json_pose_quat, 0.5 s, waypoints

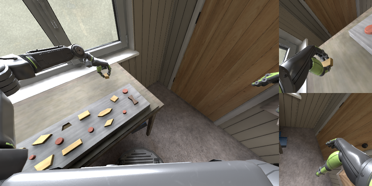R 280 -471 250, 1 0 -100, 99 -16 1, 96, tips 15 -12 123, 21 106 124, 4 106 125, -13 107 122, -28 104 102. L 623 213 80, 0 0 -100, -61 79 0, 19, tips 15 -28 124, 25 -61 126, 5 -63 125, -10 -40 62, -21 -39 56. Base. Head -2 51. Camera 97 -4 515, 63 -2 -78, -4 -100 0
{"right": {"position": [0.280, -0.471, 0.250], "rotation": [0.001, 0.762, 0.647, 0.004], "gripper": 0.096, "thumb": [0.015, -0.012, 0.123], "index": [0.021, 0.106, 0.124], "middle": [0.004, 0.106, 0.125], "ring": [-0.013, 0.107, 0.122], "little": [-0.028, 0.104, 0.102]}, "left": {"position": [0.623, 0.213, 0.080], "rotation": [0.002, -0.323, 0.946, 0.000], "gripper": 0.019, "thumb": [0.015, -0.028, 0.124], "index": [0.025, -0.061, 0.126], "middle": [0.005, -0.063, 0.125], "ring": [-0.010, -0.040, 0.062], "little": [-0.021, -0.039, 0.056]}, "base": [0.000, 0.000, 0.000], "head": [-0.041, 0.893]}

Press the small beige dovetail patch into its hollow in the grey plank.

{"right": {"position": [0.279, -0.471, 0.250], "rotation": [0.002, 0.762, 0.647, 0.005]}, "left": {"position": [0.514, 0.257, 0.114], "rotation": [0.000, -0.080, 0.997, -0.001], "gripper": 0.005, "thumb": [0.019, -0.061, 0.110], "index": [0.020, -0.041, 0.118], "middle": [0.005, -0.046, 0.117], "ring": [-0.010, -0.041, 0.057], "little": [-0.021, -0.040, 0.052]}}
